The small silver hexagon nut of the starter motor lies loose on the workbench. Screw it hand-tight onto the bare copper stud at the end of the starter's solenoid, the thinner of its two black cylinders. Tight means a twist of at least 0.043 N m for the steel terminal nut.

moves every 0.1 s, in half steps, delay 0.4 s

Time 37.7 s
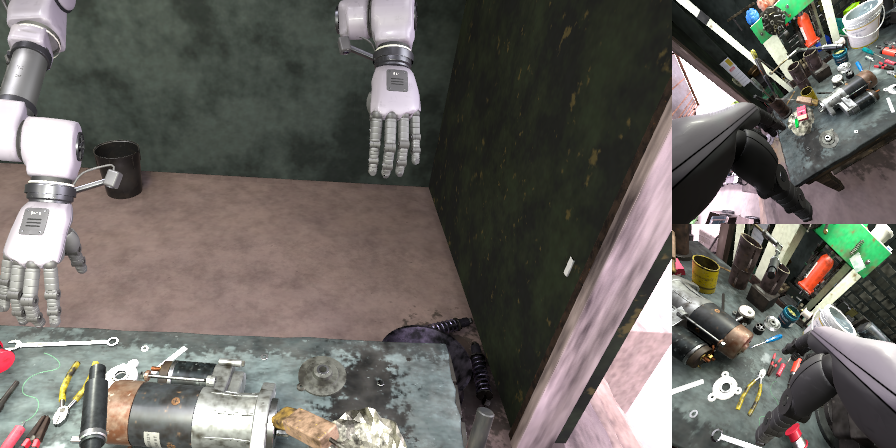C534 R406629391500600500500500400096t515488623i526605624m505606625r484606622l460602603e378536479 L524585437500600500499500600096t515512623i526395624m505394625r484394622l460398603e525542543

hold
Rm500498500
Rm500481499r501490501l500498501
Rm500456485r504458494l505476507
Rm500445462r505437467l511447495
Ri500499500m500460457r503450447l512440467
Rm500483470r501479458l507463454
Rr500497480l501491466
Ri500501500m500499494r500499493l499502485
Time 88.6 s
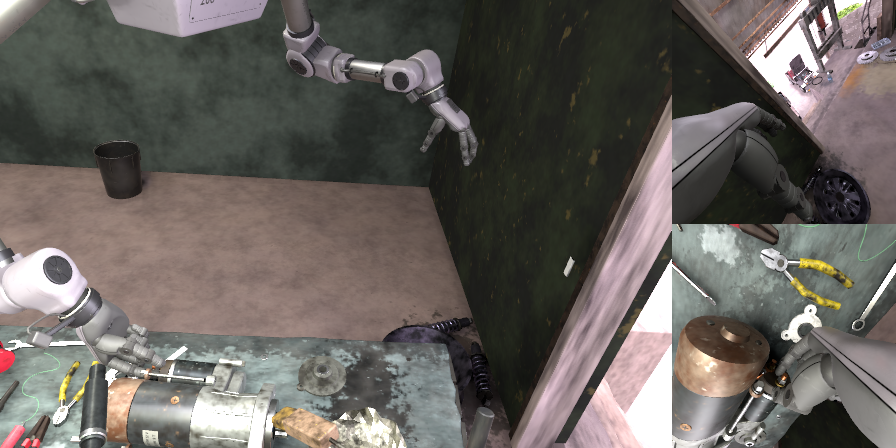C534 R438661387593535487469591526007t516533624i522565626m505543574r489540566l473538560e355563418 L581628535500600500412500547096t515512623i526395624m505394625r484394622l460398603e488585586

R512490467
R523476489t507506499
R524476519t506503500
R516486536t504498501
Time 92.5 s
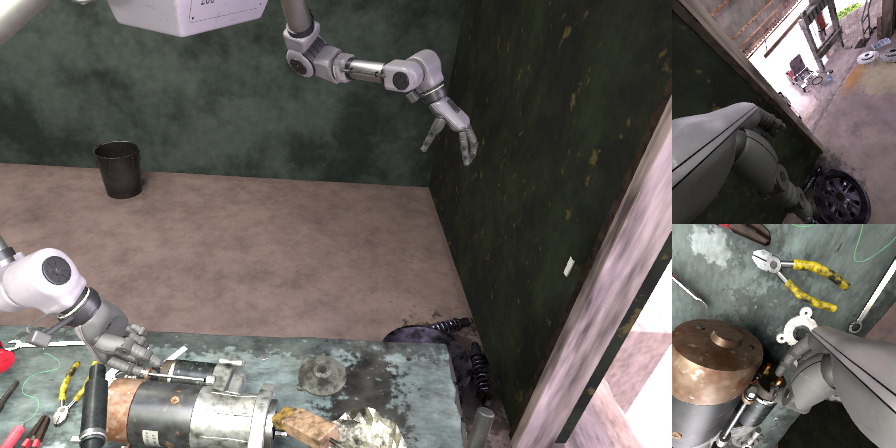C534 R436663387593535486469591527005t516532624i522562625m505543574r489540566l473538560e356564419 L581628535500600500412500547096t515512623i526395624m505394625r484394622l460398603e488585586

R514494485
R519488494t501498501
R520486516t502496502
R516492534t501492502
R501510528
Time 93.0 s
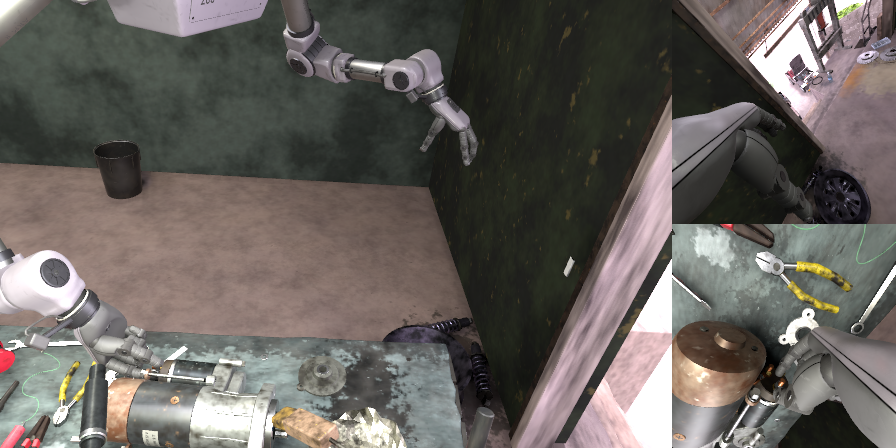C534 R436663385592536486469591527005t512533623i522562625m505543574r489540566l473538560e356564418 L580628535500600500412500547096t515512623i526395624m505394625r484394622l460398603e488585586

R481526506t501499500
R483522476t501501500
R495510459
R512490469500502500500t504504500
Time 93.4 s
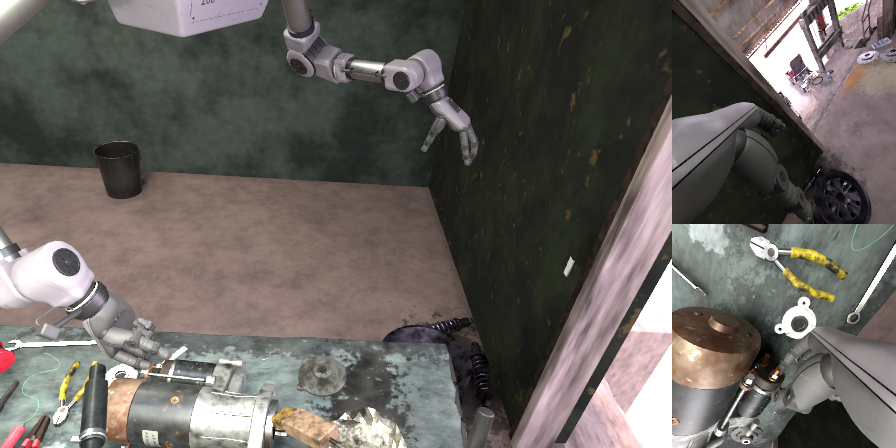C534 R438662390592535486469591526008t514530625i522563625m505543574r489540566l473538560e355564419 L581628535500600500412500547096t515512623i526395624m505394625r484394622l460398603e488585586

R525476491t507506499
R524478517t507503500
R519490530t505498501
R503510527t501495502
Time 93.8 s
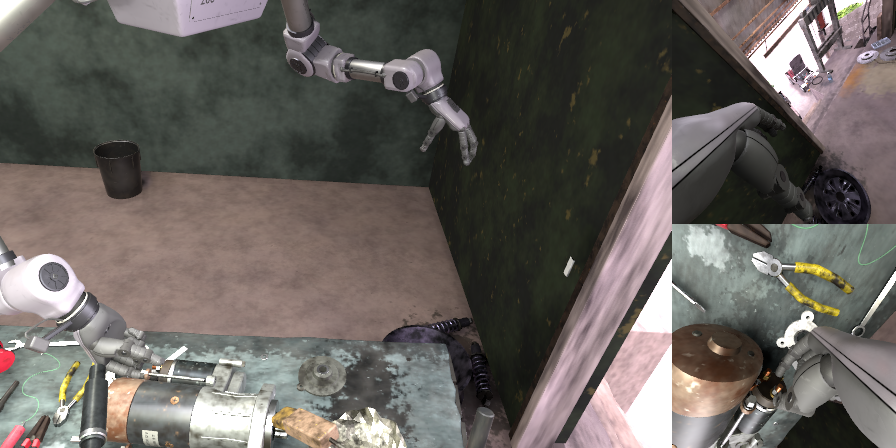C534 R435664385593535486469591527008t510530624i522562625m505543574r489540566l473538560e356565418 L580628535500600500412500547096t515512623i526395624m505394625r484394622l460398603e488585586

R483524508t500497501
R482522478t498499500
R491512459
R506496468t502505499
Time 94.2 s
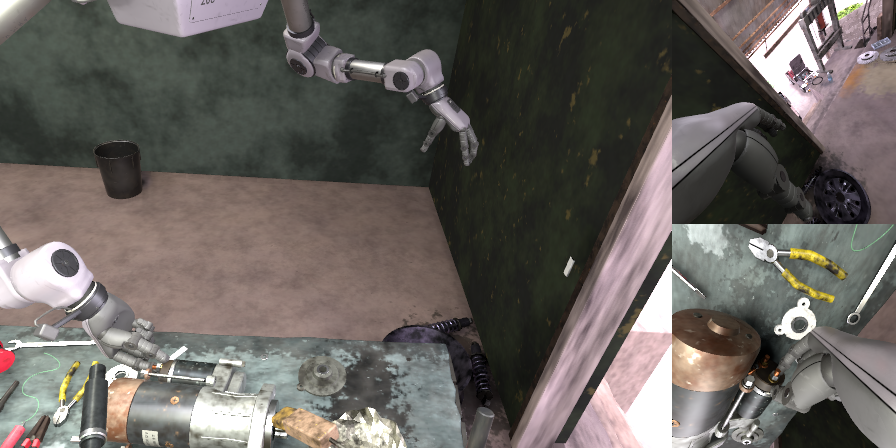C534 R438662390593535486469591527006t517532625i522562625m505543574r489540566l473538560e355564420 L581628535500600500412500547096t515512623i526395624m505394625r484394622l460398603e488585586

R513486491t506508499
R513488508t505506499
R509496511t504503499
R507498509
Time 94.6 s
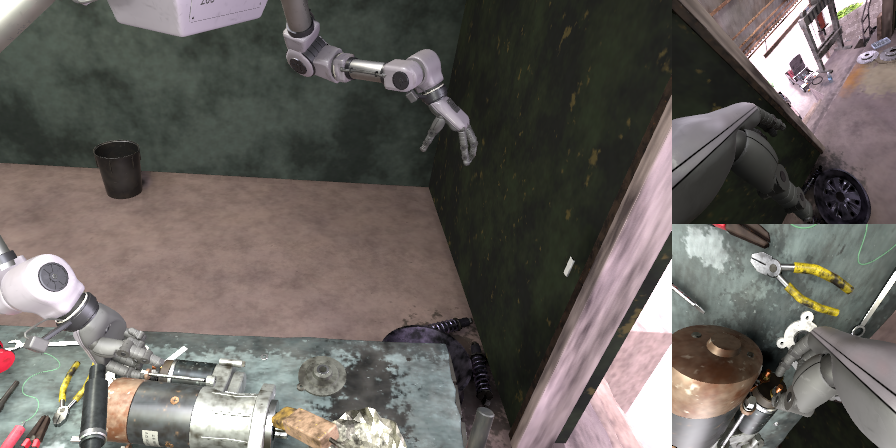C534 R435665385593535486470591527012t511526625i522562625m505543574r489540566l473538560e357566420 L580628535500600500412500547096t515512623i526395624m505394625r484394622l460398603e488585586

R505500507
Rt498501500
Rt497501500
Rt496501500
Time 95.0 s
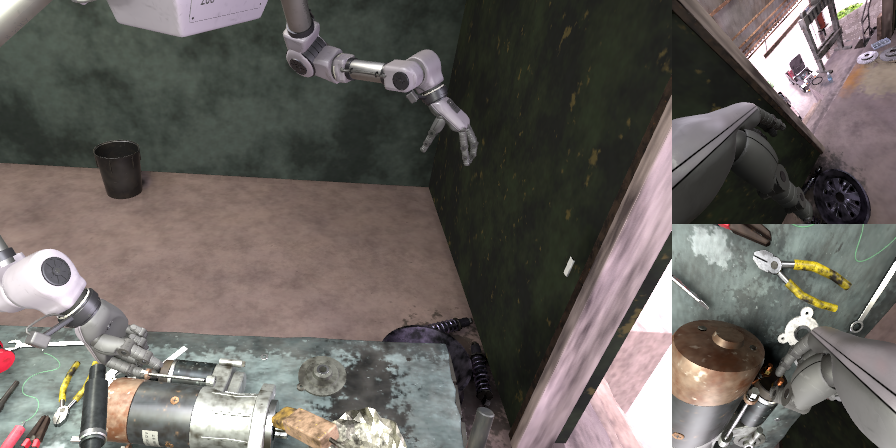C534 R436663387592535486470591527005t519532624i522562625m505543574r489540566l473538560e356564419 L581628535500600500412500547096t515512623i526395624m505394625r484394622l460398603e488585586

Rt496501500
hold
Rt497500500
R506500501500500498500
R504502502509504491500t498499501
